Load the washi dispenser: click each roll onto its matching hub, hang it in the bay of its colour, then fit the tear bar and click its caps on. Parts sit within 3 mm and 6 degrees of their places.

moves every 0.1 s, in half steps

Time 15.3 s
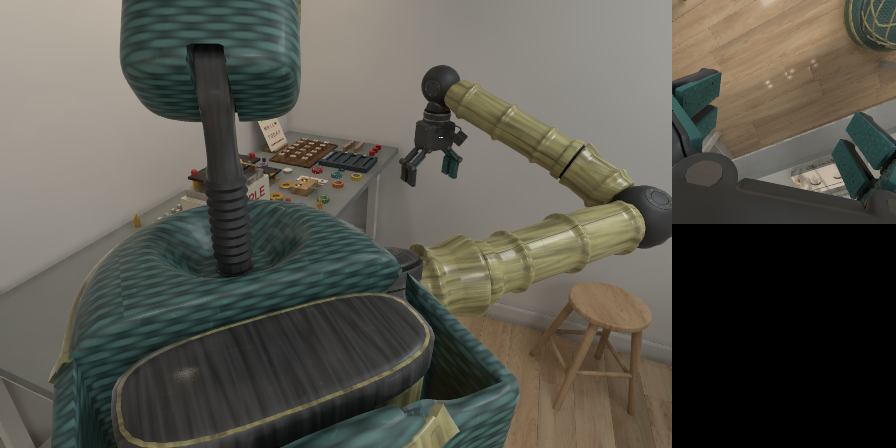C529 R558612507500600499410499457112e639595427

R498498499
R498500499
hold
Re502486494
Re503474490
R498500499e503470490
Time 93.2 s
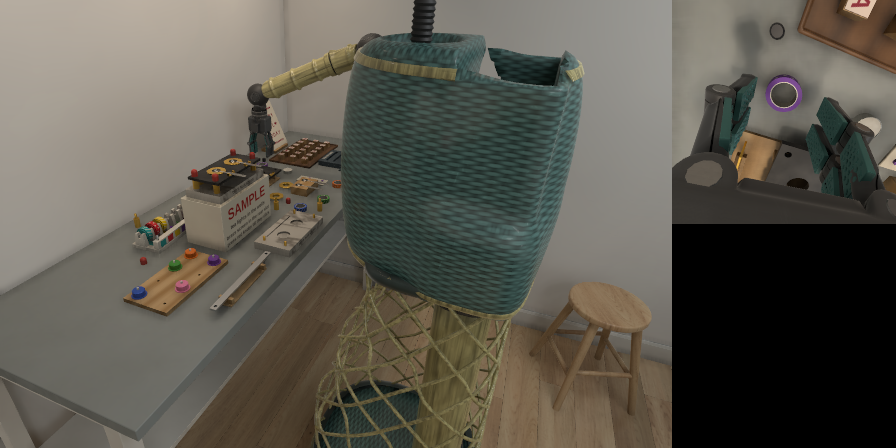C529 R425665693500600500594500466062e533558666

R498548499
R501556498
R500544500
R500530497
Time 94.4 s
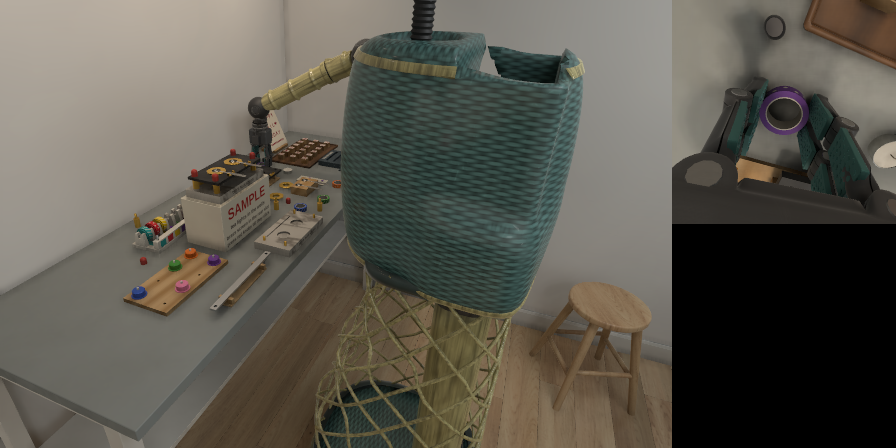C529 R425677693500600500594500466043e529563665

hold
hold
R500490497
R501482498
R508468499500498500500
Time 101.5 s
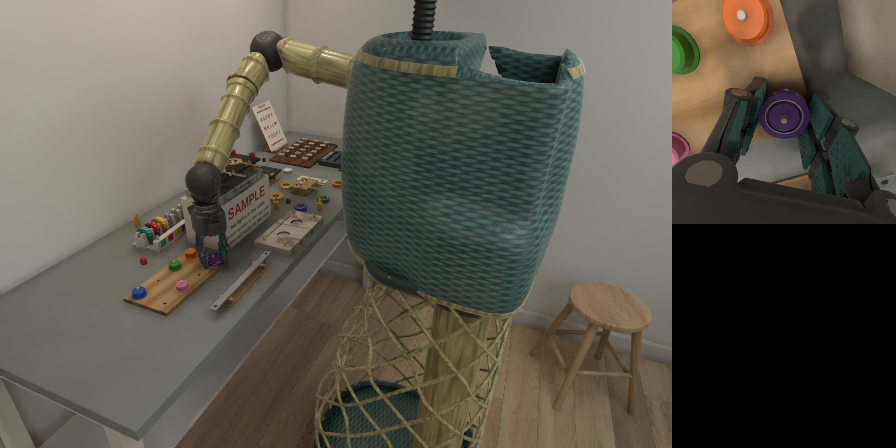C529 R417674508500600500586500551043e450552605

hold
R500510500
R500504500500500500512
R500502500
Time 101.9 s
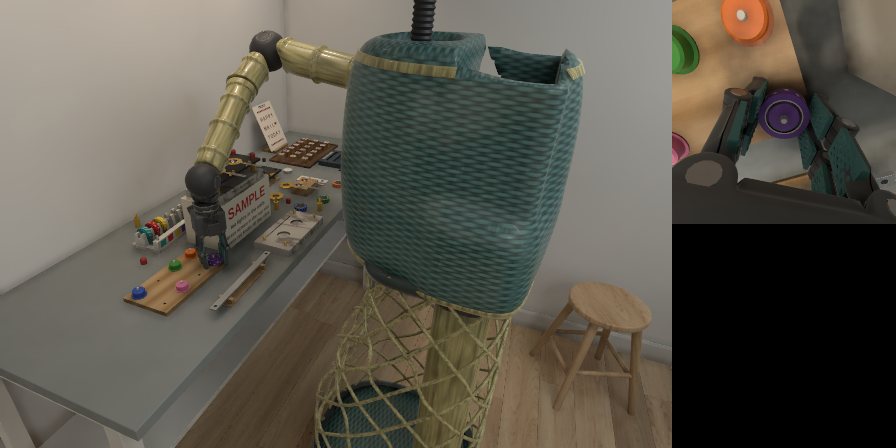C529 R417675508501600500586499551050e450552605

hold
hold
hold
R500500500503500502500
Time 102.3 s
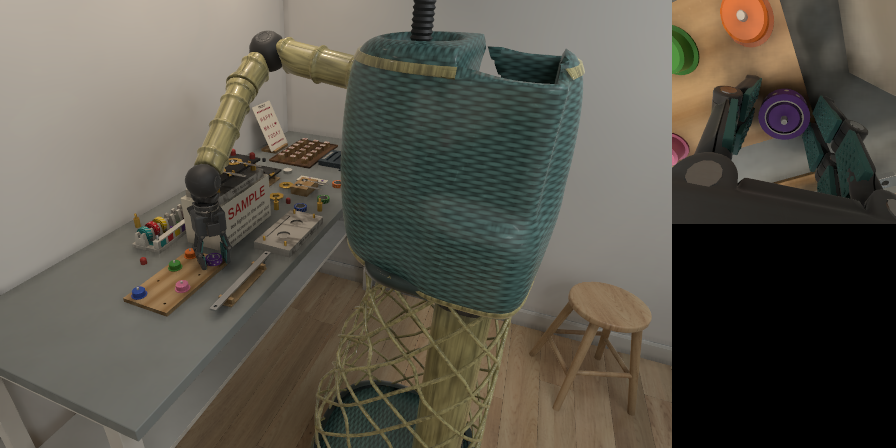C529 R417675508500600500586500551055e450552605

R500498500506500505500
R500496500511500508500
R498494499516500509500e484480464
R500492497521500513500
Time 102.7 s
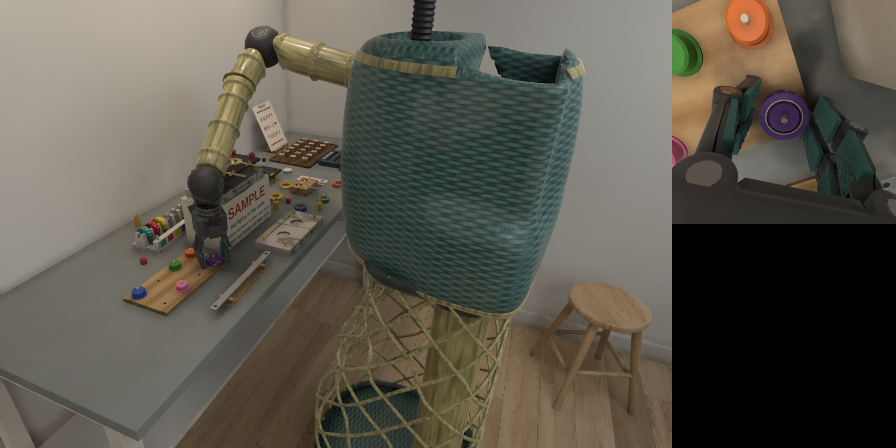C529 R417674508494599510586500551055e447548599

R501492498525500516500
R501492498530500517500e474466424
R501492498531500518500e473474418
R500492497531502518500e473476411
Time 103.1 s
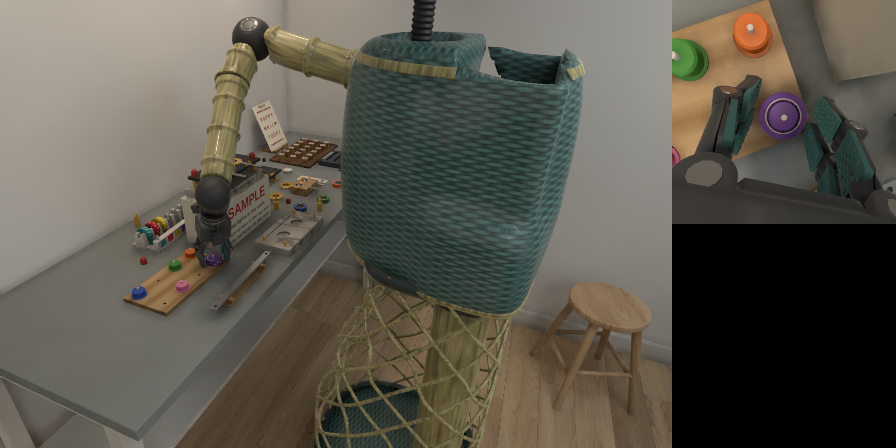C529 R417672508481593531586500551055e442541584

R501492498533502519500e476476408
R501494498533500519500e478484405
R501494498531500518500
R502494497531500518500e482498405
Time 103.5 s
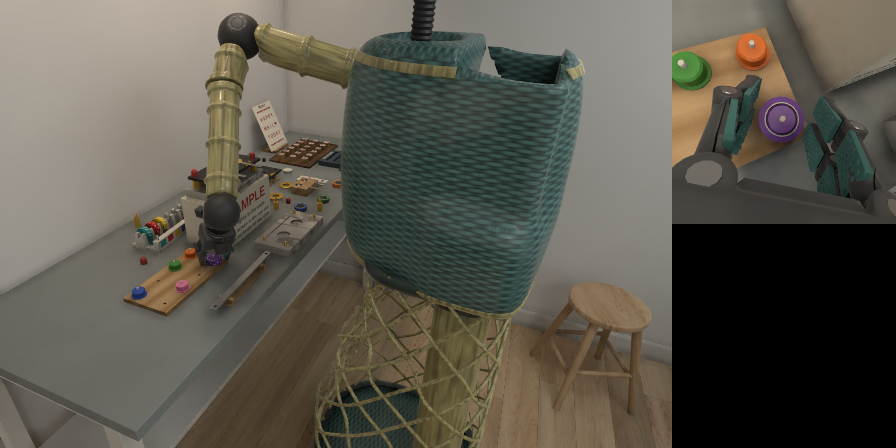C529 R417671508469580552586500550055e437537564

R502494497531500518500e484522424
R501496496531500518500e483544448
R501498498530500517500e484556464
R501498498524500515500e488550472
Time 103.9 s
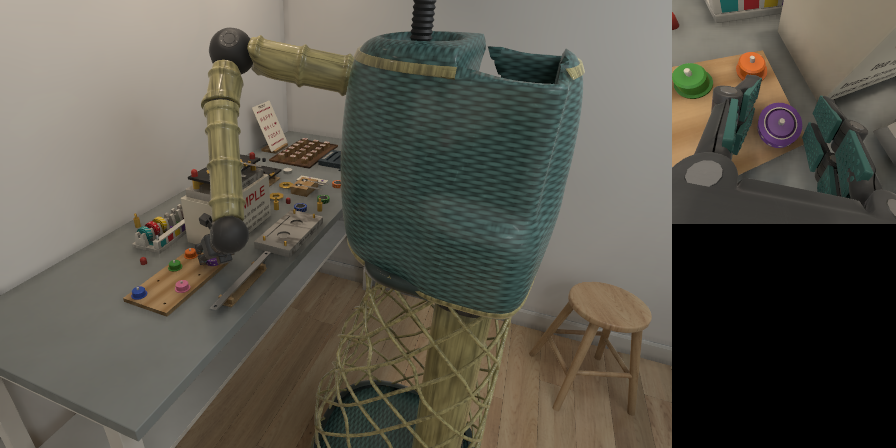C529 R417670507460562568586500551055e433545552

R502500497519500511500e492534474
R501500498514500508500
R503500500509500504500
hold
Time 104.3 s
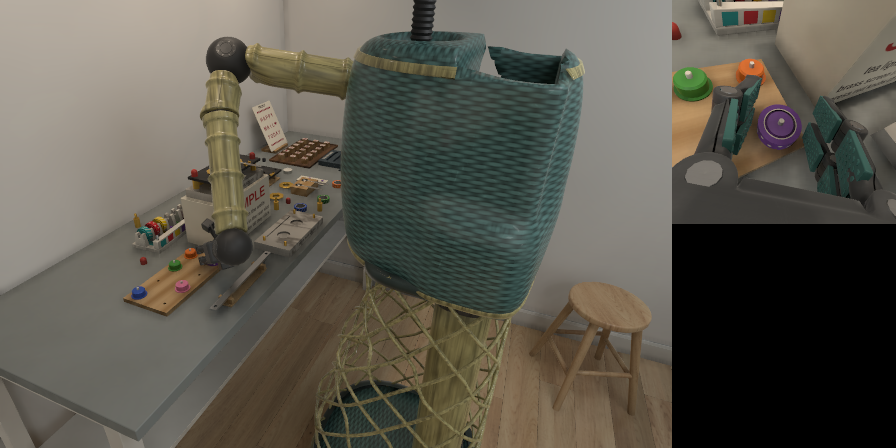C529 R418670507457553573586500551055e432550547

R500500500
hold
hold
R500504500
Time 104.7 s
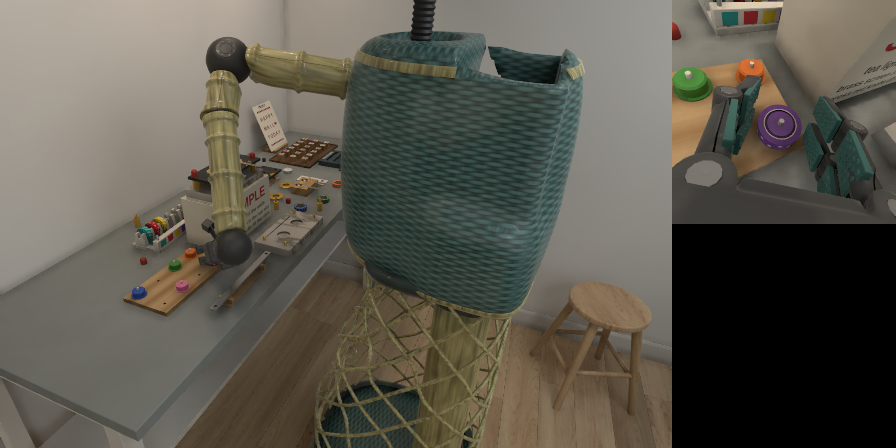C529 R417670507457553573586500551055e432550546

R500506500500500500477
hold
hold
hold
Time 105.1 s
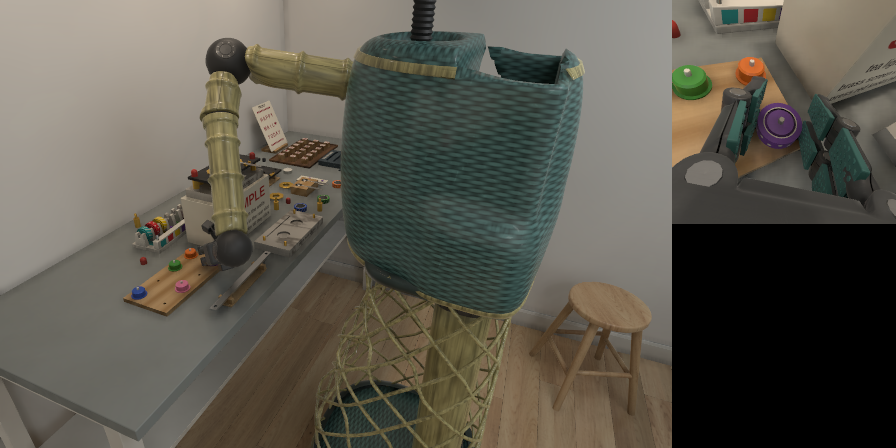C529 R417670507457553573586500551044e432550546

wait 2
R502494501
R502486501
R499474502497502500500
R496466502494504498500e506478526
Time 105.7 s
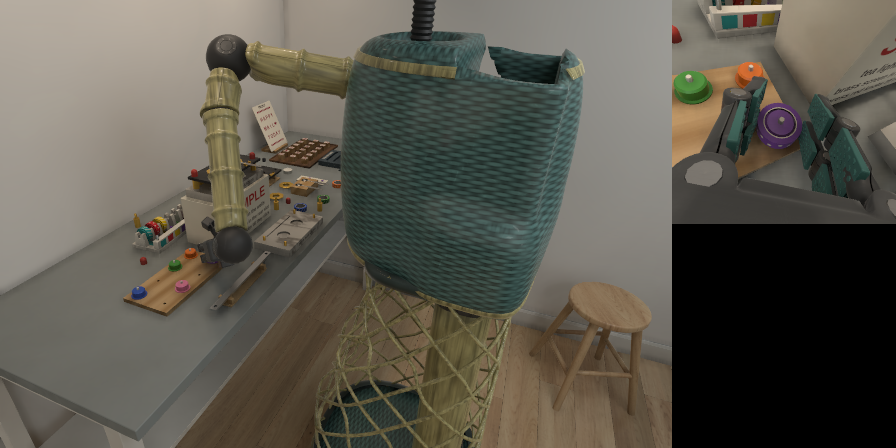C529 R417667507457554573586500550044e432547547

R489460505488508493500e510472551
R483456510483512490500e513468567
R474454516477516488500e518470587
R465456517472516487500e522476593
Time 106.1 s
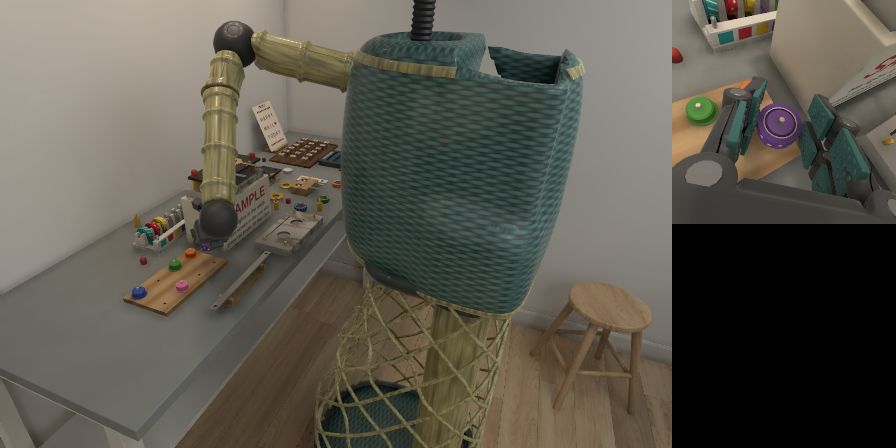C529 R414658509468566568590500543044e435541561

R457460521472516487500e525482595
R452464525471518489500e526492593
R447472528468518489500e527504592
R442480529468518489500e528510587
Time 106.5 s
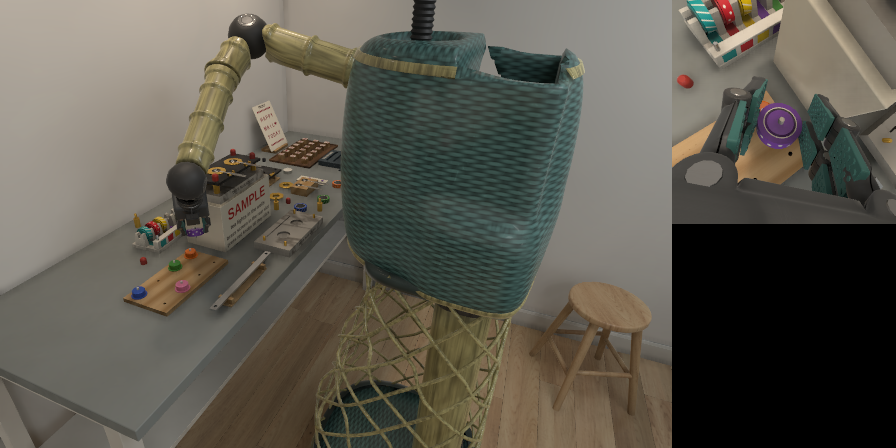C529 R403650514483582555595500530044e441539581

R440486531469518492500e527520579
R440488531468518494500e526526573
R439492532468516494500e527530572
R442494535468516496500e526536566
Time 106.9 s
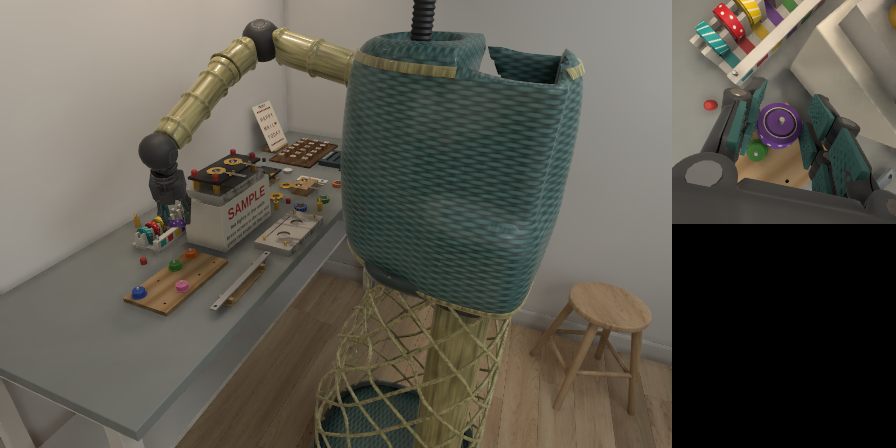C529 R390648521495594535599499517044e447544598

R446496537468518496500e529538566
R451498541467518498500e532538565
R457502545468518499500e533544564
R462502549467518501500
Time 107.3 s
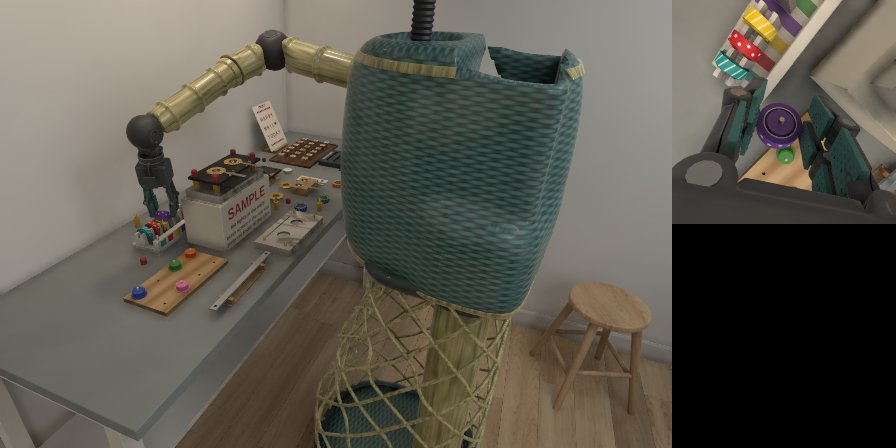C529 R379647530500599511600500503044e454553611

R468506554467518501500
R476508557466518502500
R483512557468518504500e554550569
R489514559468518504500
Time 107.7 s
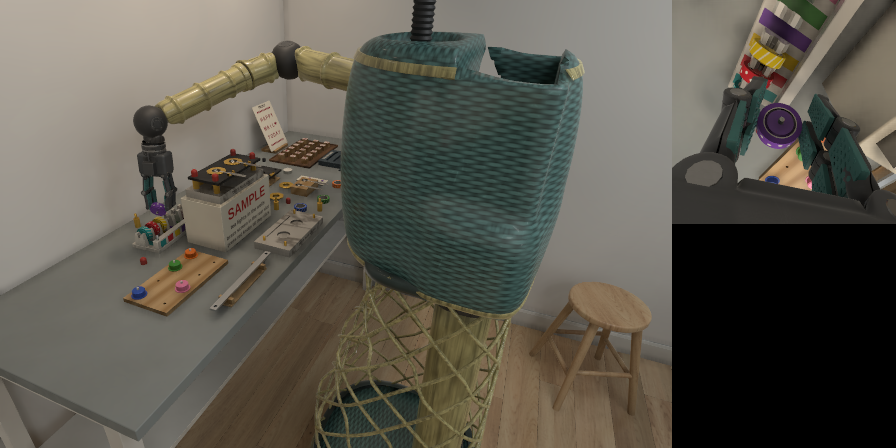C529 R373649542499599487599500489044e464563626

R492518559466518505500
R495520558468518506500e564558562
R496524554470516508500
R496526546471516509500
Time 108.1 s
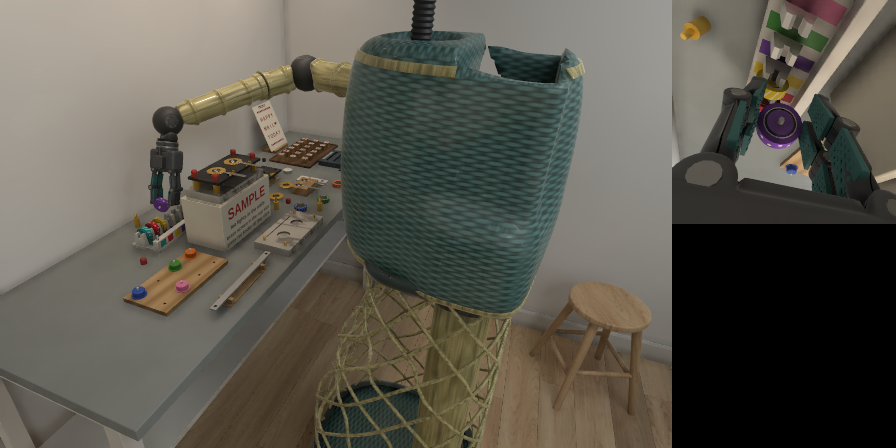C529 R372653555491593464597500476044e477575639

R497526535475514507500
R496520526481510506500
R495514516486508505500
R499510509490506503500
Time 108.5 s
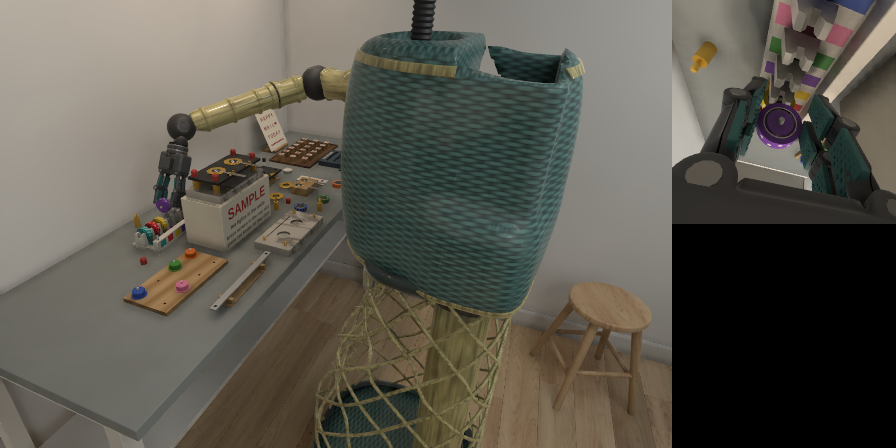C529 R371658561483586451595500467044e486583644

R499506504
hold
hold
hold
hold
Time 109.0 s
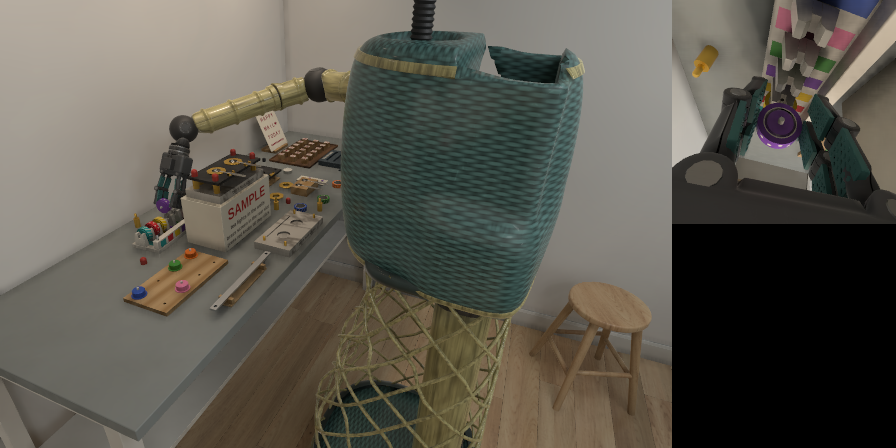C529 R371659562482585450594500466044e487584645

hold
R500500497
hold
hold
R501498498
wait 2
